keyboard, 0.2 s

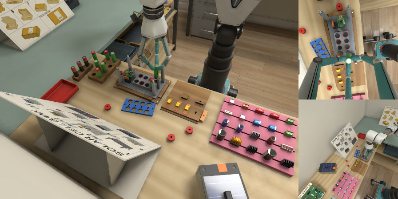R -6 473 518, 0 100 0, 92 0 39, 13, tips 0 -13 199, 12 7 199, -10 6 198. Base. Camera 1409, -5 79 61, 100 7 0

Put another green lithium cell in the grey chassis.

> d1 f17 x13
